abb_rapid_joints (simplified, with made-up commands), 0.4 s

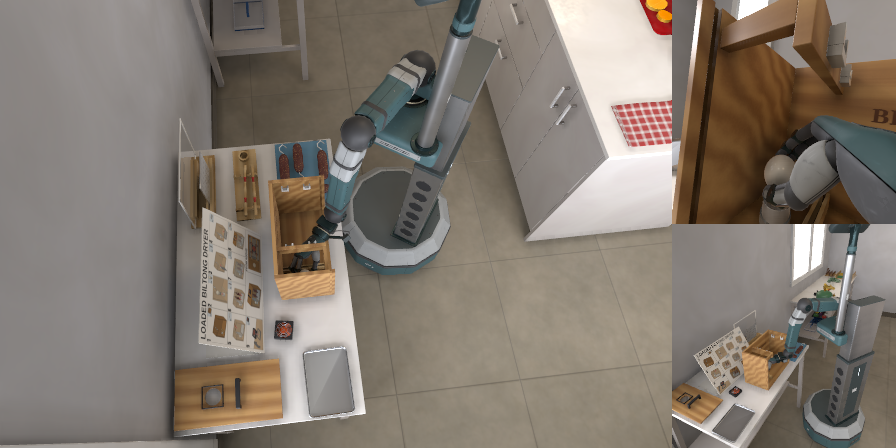R joints -83 74 94 -65 37, 113 665 861, -28 71 -65, 57 67 48, 36, tips 13 19 124, 21 69 125, 4 70 125. Torso joints 736. Base. Camera -190 1060 2426, 18 -36 -92, -89 -46 1
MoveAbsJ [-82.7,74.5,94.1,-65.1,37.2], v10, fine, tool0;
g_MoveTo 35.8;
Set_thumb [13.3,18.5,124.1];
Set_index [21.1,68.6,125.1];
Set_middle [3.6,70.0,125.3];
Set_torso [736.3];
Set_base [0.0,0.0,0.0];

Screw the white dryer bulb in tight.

MoveAbsJ [-82.2,89.5,81.6,-86.8,58.8], v300, fine, tool0;
g_MoveTo 20.0;
Set_thumb [16.5,31.2,122.1];
Set_index [20.5,61.8,123.3];
Set_middle [3.9,62.6,123.3];
Set_base [0.1,0.0,0.0];
